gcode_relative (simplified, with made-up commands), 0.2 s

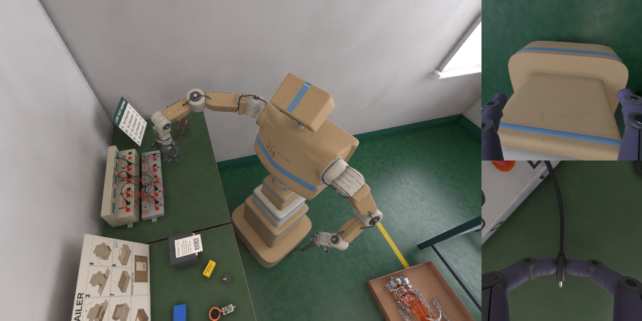R 452 -493 833, 1 8 -100, -92 -40 -4, 7, tips 0 -13 129, 0 11 129. L 27 314 502, -13 -23 -96, 99 7 -15, 126, tips 0 75 146, 0 -74 147. Base. Camera 655 374 1890, -39 -46 -80, -79 62 2

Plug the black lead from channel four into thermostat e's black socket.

T1 G91 G1 X2.4 Y-2.9 Z16.5 A-0.3 B-3.6 C2.5 S0.0
T1 M100 (thumb) 0.0 8.2 -4.6
T1 M100 (index) 0.0 -10.0 -6.1
